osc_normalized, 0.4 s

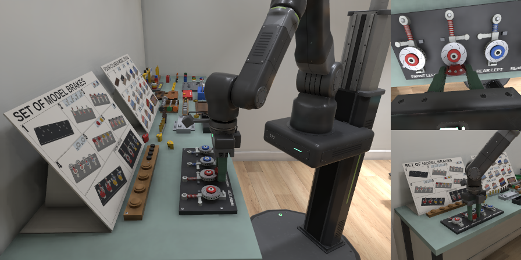R 507 107 39, 0 0 -100, -42 -91 0, 39. Base. Camera 825 612 405, -40 -83 -38, -90 43 0

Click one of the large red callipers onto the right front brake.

[0.001, -0.001, 0.002, 0.000, 0.000, 0.000, 0.02, 0.000, 0.000, 0.000]
